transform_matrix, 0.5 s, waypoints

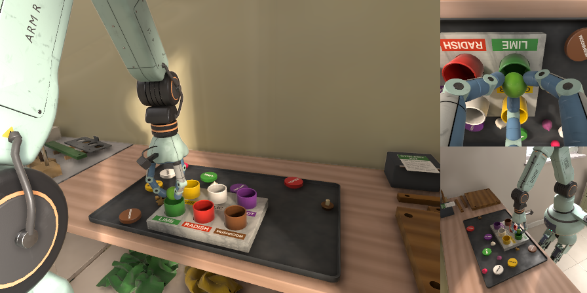R 378 57 931, 1 0 -100, 50 87 0, 27, tips 0 -21 146, 19 11 146, -18 10 146. Base. Camera -128 -295 1267, 86 37 -35, 38 -92 -5
matrix: -0.865 0.501 0.007 0.378 0.501 0.865 -0.003 0.057 -0.008 0.001 -1.000 0.931; gripper: 0.027; thumb: 0.000 -0.021 0.146; index: 0.019 0.011 0.146; middle: -0.018 0.010 0.146
base: 0.000 0.000 0.000

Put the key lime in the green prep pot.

matrix: -0.870 0.494 0.006 0.378 0.494 0.870 0.007 0.058 -0.002 0.009 -1.000 0.919; gripper: 0.013; thumb: 0.000 -0.019 0.146; index: 0.017 0.010 0.146; middle: -0.016 0.009 0.146
base: -0.001 0.000 0.000
